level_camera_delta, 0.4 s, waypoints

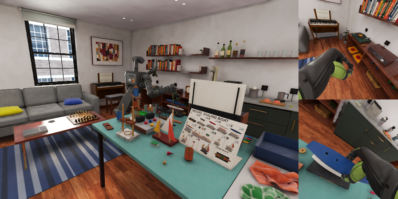R 339 458 1756, -2 100 2, 75 0 67, 52, tips 14 12 124, 24 78 125, 6 79 126, -10 43 56, -22 42 51. L 148 237 2804, 56 71 43, 59 2 -81, 3, tips 15 -33 124, 16 -58 125, 6 -45 63, -10 -43 56, -22 -42 51. Base. Camera 1404, 1 24 97, 100 -3 0

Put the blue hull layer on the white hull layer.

R500504500500500500485t502522497i499490498m500490498r500500500l500500500 L500500500499500500497t500487496i502513495m500500501r500500500l500500500 B500500500
